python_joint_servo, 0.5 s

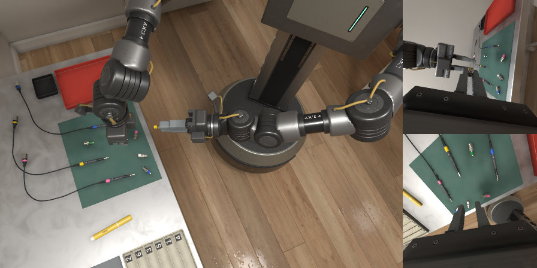R joints 110 28 -134 57 -68 35 2, 654 -406 117, 2 4 -100, -89 -45 -3, 25. L joints 89 -12 -120 68 14 -10 -168, 592 -307 153, 34 -92 -21, -7 20 -98, 11. Torso joints 717. Camera 930 -140 996, -39 -7 -92, -37 92 9
right.servo_j([1.919, 0.487, -2.341, 0.987, -1.182, 0.605, 0.041])
right.gripper.move(0.025)
left.servo_j([1.547, -0.209, -2.089, 1.181, 0.242, -0.174, -2.933])
left.gripper.move(0.011)
torso.move(0.717)

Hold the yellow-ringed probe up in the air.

right.servo_j([1.690, 0.374, -2.320, 0.561, -1.130, 0.385, -0.336])
left.gripper.move(0.000)
